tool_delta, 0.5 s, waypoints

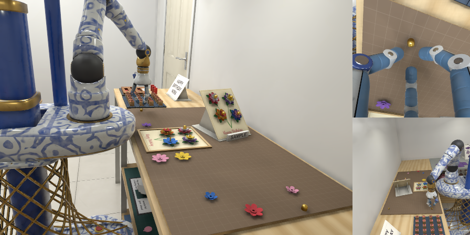R -156 336 1231, 0 100 -1, 99 0 11, 25, tips 0 -20 147, 18 10 147, -18 10 146. Base. Camera 402, 2 32 95, 100 -7 0

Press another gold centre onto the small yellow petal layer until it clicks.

R502499506500500500501i500500500m500500500 B500500500
